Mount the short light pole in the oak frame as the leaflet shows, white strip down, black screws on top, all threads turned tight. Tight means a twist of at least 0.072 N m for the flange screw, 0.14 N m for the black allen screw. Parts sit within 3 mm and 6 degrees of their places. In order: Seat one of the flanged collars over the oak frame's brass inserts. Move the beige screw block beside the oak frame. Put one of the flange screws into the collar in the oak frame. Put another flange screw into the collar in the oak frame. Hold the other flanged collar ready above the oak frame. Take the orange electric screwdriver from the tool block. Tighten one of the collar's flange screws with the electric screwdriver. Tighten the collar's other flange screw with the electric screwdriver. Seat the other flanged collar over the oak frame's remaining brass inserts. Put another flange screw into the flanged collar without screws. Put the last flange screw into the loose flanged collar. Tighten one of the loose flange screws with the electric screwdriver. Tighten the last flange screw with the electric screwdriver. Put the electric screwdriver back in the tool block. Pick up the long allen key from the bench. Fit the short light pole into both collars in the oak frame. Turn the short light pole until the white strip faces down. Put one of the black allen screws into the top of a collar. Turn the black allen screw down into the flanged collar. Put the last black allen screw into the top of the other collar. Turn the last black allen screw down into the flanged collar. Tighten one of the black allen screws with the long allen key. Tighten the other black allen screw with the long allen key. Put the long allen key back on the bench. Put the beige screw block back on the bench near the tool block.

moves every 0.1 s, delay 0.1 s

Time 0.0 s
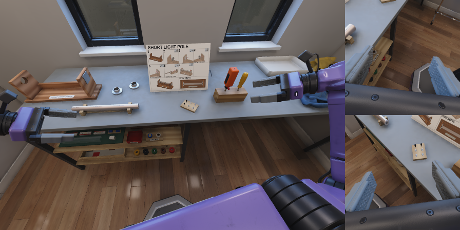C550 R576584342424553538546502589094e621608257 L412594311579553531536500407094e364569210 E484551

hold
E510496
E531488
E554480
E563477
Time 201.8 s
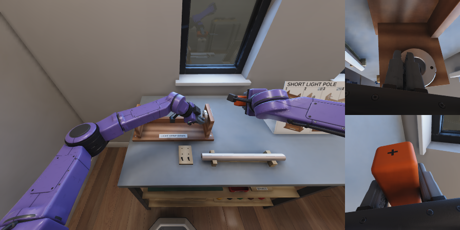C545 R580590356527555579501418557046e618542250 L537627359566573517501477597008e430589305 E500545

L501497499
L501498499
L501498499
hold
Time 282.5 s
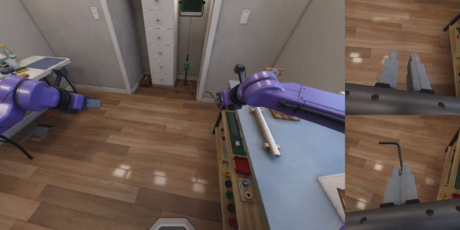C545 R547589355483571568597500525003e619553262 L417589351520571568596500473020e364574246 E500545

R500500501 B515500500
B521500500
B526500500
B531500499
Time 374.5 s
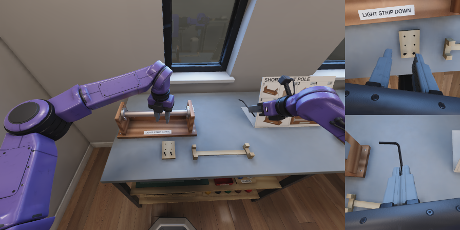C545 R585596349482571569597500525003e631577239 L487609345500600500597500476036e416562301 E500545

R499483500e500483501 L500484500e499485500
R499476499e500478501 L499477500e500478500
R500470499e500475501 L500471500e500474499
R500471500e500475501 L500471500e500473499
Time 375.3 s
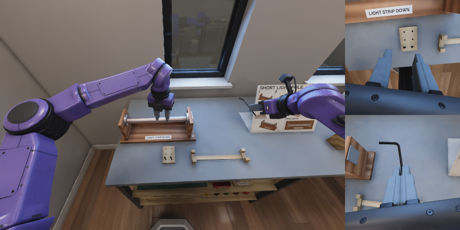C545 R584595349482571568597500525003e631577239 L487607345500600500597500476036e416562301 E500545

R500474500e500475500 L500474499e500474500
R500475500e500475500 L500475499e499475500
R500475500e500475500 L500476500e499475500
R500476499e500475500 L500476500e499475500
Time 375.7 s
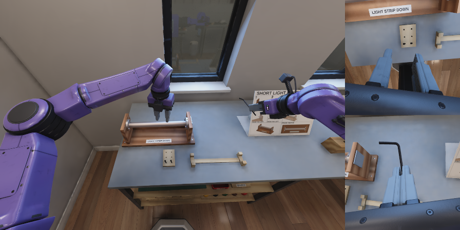C545 R585595349482571569597500525003e631577239 L487607345500600500597500476036e416561301 E500545

R499474499e500474500 L500474500e500474500
R499475500e500474500 L500475500e499475500
R500479500e500475499 L500480500e499478500
R500487500e500483499 L499488500e499485500
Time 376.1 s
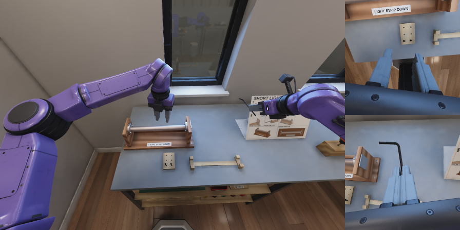C545 R584595349482571569597500525003e631577239 L487607345500600500597500476036e416562301 E500545

hold
hold
hold
hold
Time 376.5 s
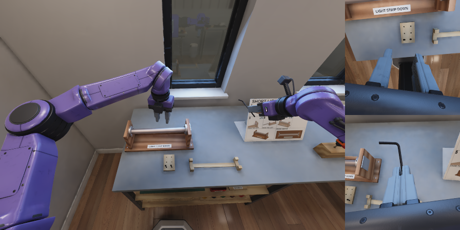C545 R584597349482571568597500525003e631577239 L487609345500600500597500476036e416563301 E500545

hold
hold
L500499500 B501500494
B502500480
R501500500 L501499500 B504500461
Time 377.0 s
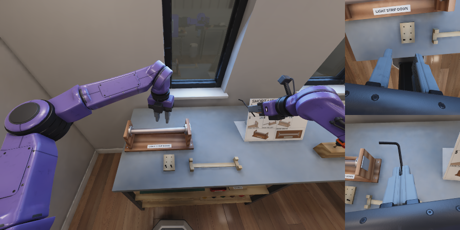C545 R584596349482571569597500525003e631577239 L487609345500600500597500476036e416562302 E500545

R503500499 L503500500 B506500445
R504501499500501500500 B507500436
R503500499 L503500500500501500500 B507500434
B507500438
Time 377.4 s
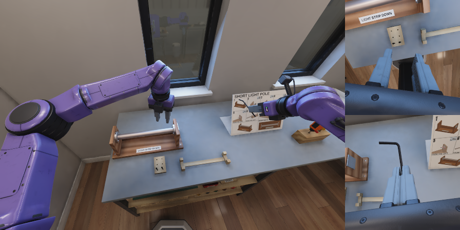C545 R585596349483571569597500525003e631577238 L487609345500600500597500476036e416562301 E500545

B506500448
B504500463
R498500500 B502500481
R498500500 L498499499
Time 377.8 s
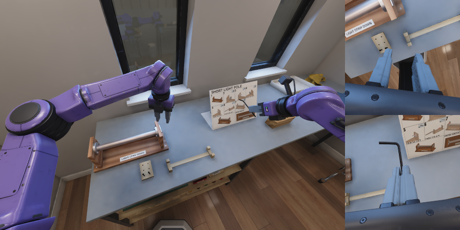C545 R585596349483571569597500524003e630577238 L487609345500600500597500475036e415562301 E500545

R497500501 L497499499500499500500
hold
L499500500
hold
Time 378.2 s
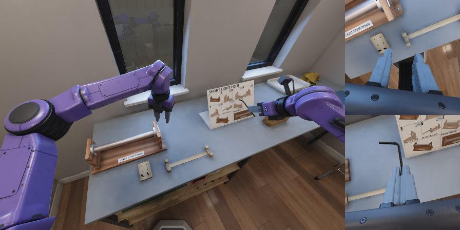C545 R584596349483571569597500524003e631577239 L487609345500600500597500476036e416562301 E500545

hold
hold
hold
L496507497500501499500
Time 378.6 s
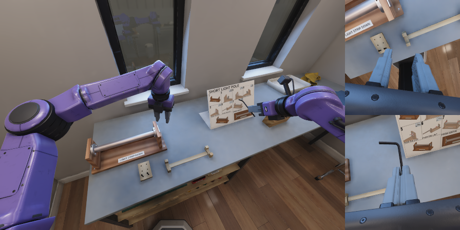C545 R584596349483571569597500524003e631577239 L487609345500600500597500476036e415562301 E500545

L493516493500503497500
L488531488499506495500
L484542484499508493500
L480550480499509492500
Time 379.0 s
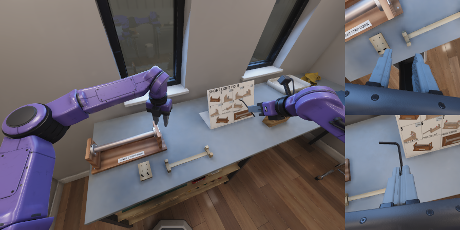C545 R584596349483571569597500524003e631577239 L485614342503600500596497472036e410566301 E500545

L478553479499510492500
L478555478499510491500
L478556478499510491500
L478556477499510491500
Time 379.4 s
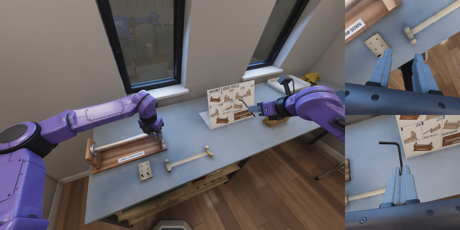C545 R585596349483571569597500524003e631577239 L477634335514599497591487460036e397579295 E500545

L478555477499510491500
L478555477499511491500
L478555478499510492500e478525473
L479553479499510492500e482524474
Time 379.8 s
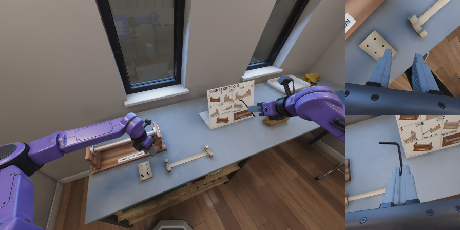C545 R584596349483571569597500524003e631577239 L469655327525597493582476449036e385589285 E500545

L480549480499509492500
L484538484500507494500
L489527489500505496500
L495514494
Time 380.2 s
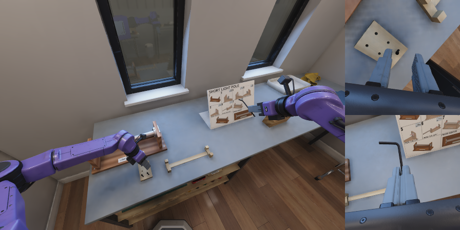C545 R584596349483571569597500524003e631577239 L462674319533594489573467440036e380597277 E500545

L498505498
hold
hold
hold
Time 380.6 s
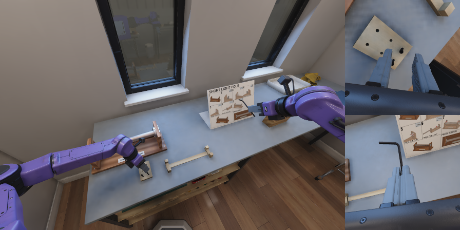C545 R584596349483571569597500524003e631577239 L460677318534593488571466438036e379598275 E500545

L500504499499500500481
L501508497498501499500
L503515495497501499500
L504519495496501499500
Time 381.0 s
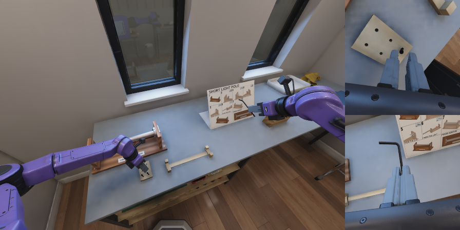C545 R584596349483571569597500524003e631577239 L460679317535593486570465438017e379599276 E500545

L505520495
L505517496498500500500
L503511498
L502506498
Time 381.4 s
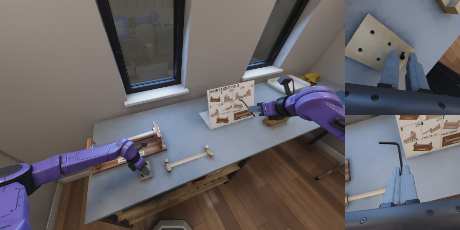C545 R584596349483571569597500524003e631577239 L462686316535592483570462439017e382602277 E500545

hold
hold
L500500500
L500500500500500500484
hold
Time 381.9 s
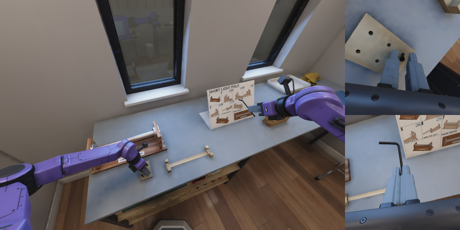C545 R584596349483571569597500524003e631577239 L462687315535592483570462439017e382603278 E500545

hold
hold
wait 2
L499496501
L498491502
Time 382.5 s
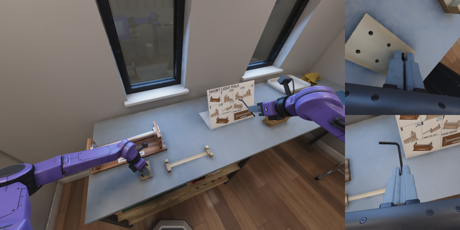C545 R584596349483571569597500524003e631577239 L462687315535592483570462439007e382603278 E500545

L494484504500494502500
L489480505499486504500
L482479508498473507500
L477481509497462510500
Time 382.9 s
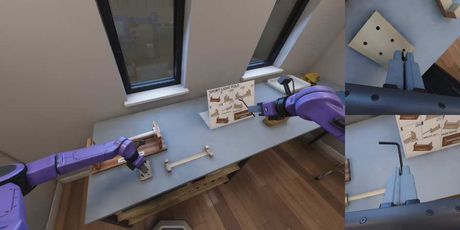C545 R584596349483571569597500524003e631577239 L460681317534593486578464448007e380600276 E500545

L473484510497454513500
L472485510496451514500e490493488
L471486510496450514500
L470486510497449514500
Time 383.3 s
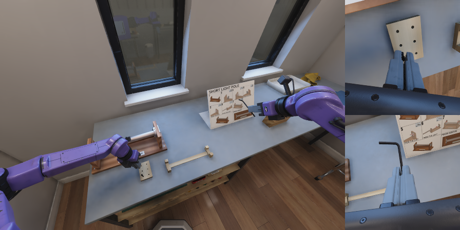C545 R584596349483571569597500524003e631577239 L450675321522597499597478503007e375596272 E500545

L469485510497449514500
L469485509497449514500
L469485508496449514500
L469485508496448513500
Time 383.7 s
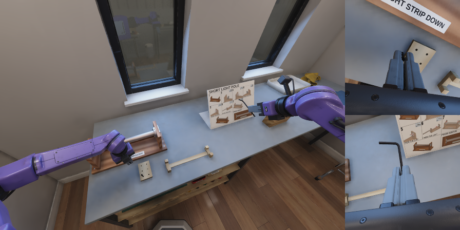C545 R584596349483571569597500524003e631577239 L438669324503600504577495564007e374593270 E500545

L467483509497448510500e499497500
L464480509499448506500
L461479510500448502500
L459477512502447500500
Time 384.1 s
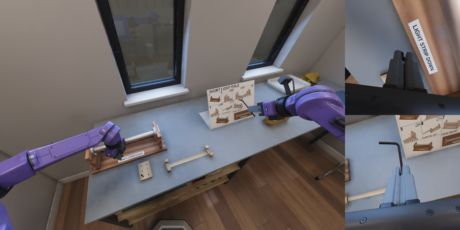C545 R584596349483571569597500524003e631577239 L425662328491600498520504598007e373591270 E500545

L459477512503447499500
L459476513503448498500
L459476514503448498500
L459476514503448498500
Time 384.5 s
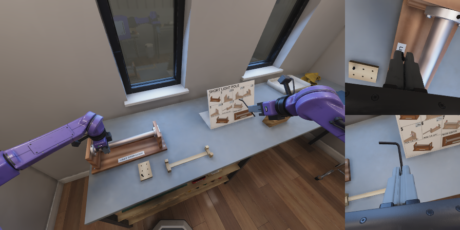C545 R584596349483571569597500524003e631577239 L410653333495600496453501588007e370588264 E500545

L459477513503448499500
L460478513503450499500
L466485511503458499500
L475493509503468499500
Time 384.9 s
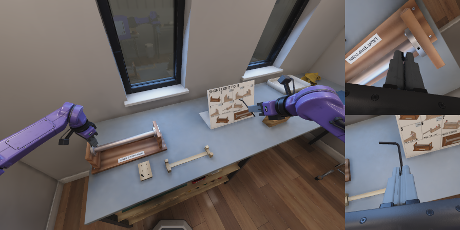C545 R584596349483571569597500524003e631577239 L395645338499600498408500540007e368585260 E500545

L485502505502481499500
L493505502501491500500
L498504500500497500500
L500502500
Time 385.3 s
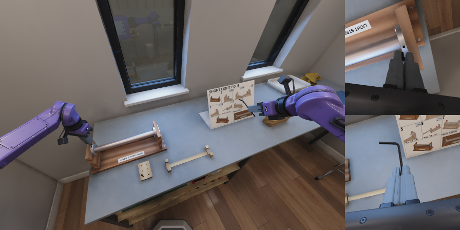C545 R584596349483571569597500524003e631577239 L389645340500600500401500517007e367585259 E500545

hold
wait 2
L500501499
L499502498499500501500
L499503497
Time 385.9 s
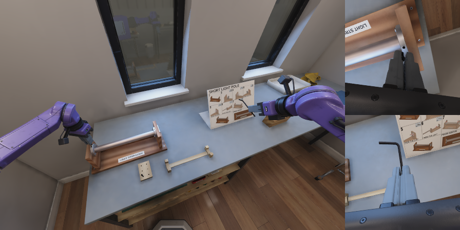C545 R584596349483571569597500524003e631577239 L389646340500600500401500517007e367585259 E500545

L499503496499500502500
L499504496
L499505497499500501500
L500505499
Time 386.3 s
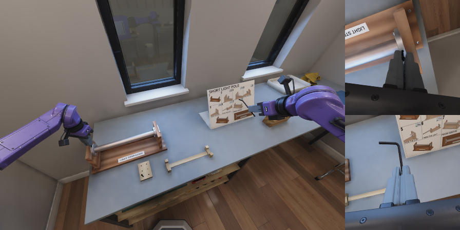C545 R584596349483571569597500524003e631577239 L389647338498600499401498516007e367585259 E500545

L500506500
L500506500
L500506500
L500505500
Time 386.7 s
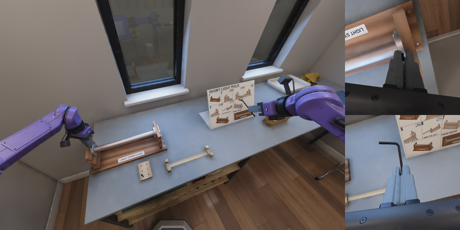C545 R584596349483571569597500524003e631577239 L389649338498600498401498516007e367585259 E500545

L500505500e501505501
L500505500
L500506499
L500505500
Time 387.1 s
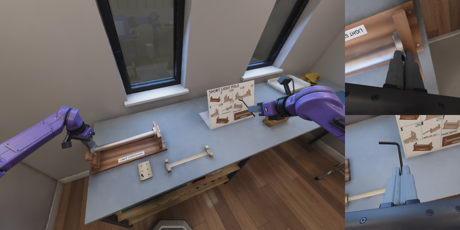C545 R584596349483571569597500524003e631577239 L389652338498600498401498516007e368587259 E500545

L500505500
L500505500
L500500500
hold
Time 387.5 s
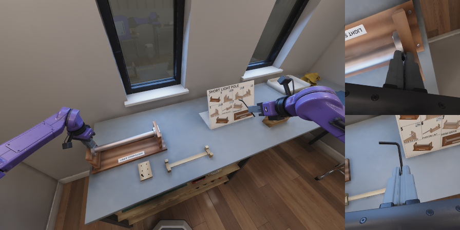C545 R584596349483571569597500524003e631577239 L388652339498600499401498516007e367587260 E500545

hold
hold
hold
hold
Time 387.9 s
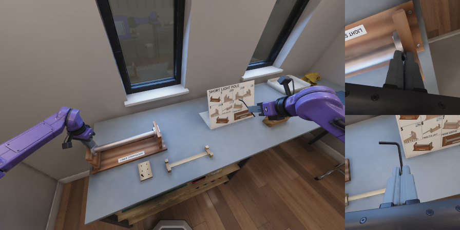C545 R584596349483571569597500524003e631577239 L389652339498600498401498516007e368587259 E500545

L500500499501500499500
L500500499502504498500
L500500499501523498500
L500500499500544499500
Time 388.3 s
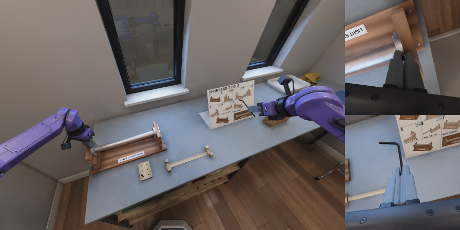C545 R584596349483571569597500524003e631577239 L389652338499600500402499520007e367587258 E500545

L500500499500557499500
L500500499500561500500
L500500500500562500500
L500500500500562500500
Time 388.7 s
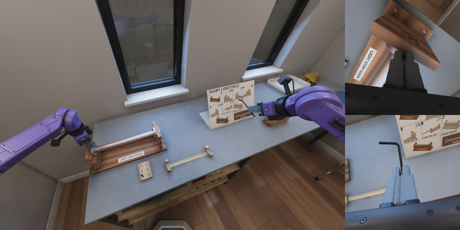C545 R584596349483571569597500524003e631577239 L389652338500600500440500580007e367586258 E500545

L500500500500562500500
L500501500500562500500
L499501500500562500500e500501499
L499501500500562500500
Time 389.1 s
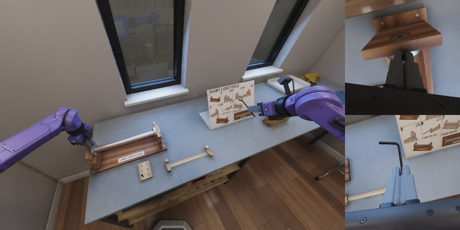C545 R584596349483571569597500524003e631577239 L389652338500600500516500599007e367585258 E500545

L499501500501562500500
L499501500501562500500
L500501500500562500500
L500501500500562500500
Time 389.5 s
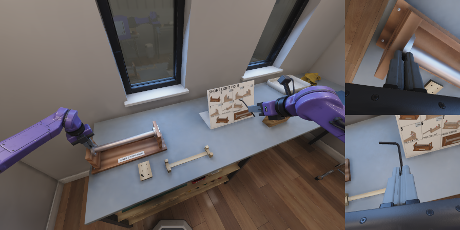C545 R584596349483571569597500524003e631577239 L389652338500600500583500556007e367585258 E500545

L500501501500562500500
L500501501500562500500
L500501501500562500500e500500499
L500501501500562500500
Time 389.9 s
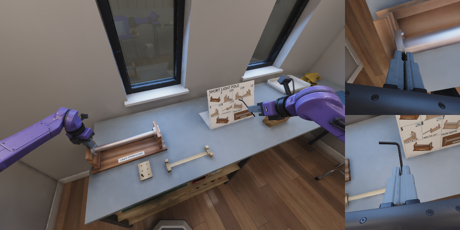C545 R584596349483571569597500524003e631577239 L389652338500600500598500479007e367583259 E500545

L500501501500562499500
L500501500500562499500
L501501500500562500500
L501501500500562500500
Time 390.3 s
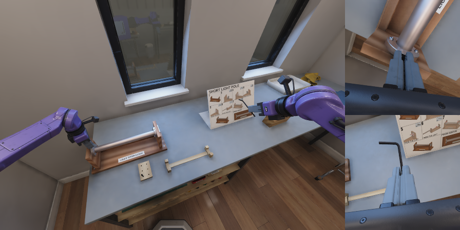C545 R584596349483571569597500524003e631577239 L388652338500600500553500415007e367583259 E500545

L501501500500562500500e501501501
L501501500500562499500
L501501500500562499500
L501501500500562500500
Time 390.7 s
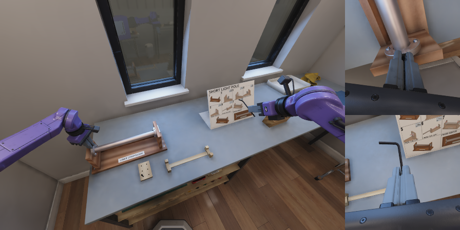C545 R585596349483571569597500524003e631577239 L389652338500600500475500403007e367583258 E500545

L501501500500562500500
L501501500499558500510
L501501500499539500509
L500501499499518500500
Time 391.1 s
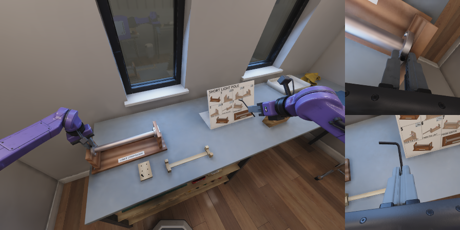C545 R584597349483571569597500524003e631577239 L389652338500600500414500448017e367582259 E500545

L500500500
L500500500500497500500
L500500500500477500500
L500499500500456500500e500503497
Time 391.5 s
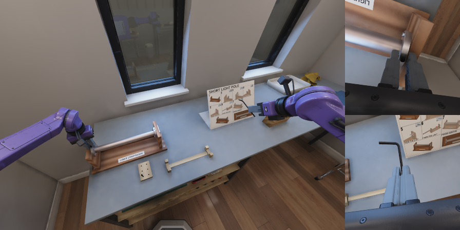C545 R584596349483571569597500524003e631577239 L389653338500600499412500453016e367582259 E500545

L500500500500441500500
L500500500500437500500
L500500500500437500500
L500499500501437500500
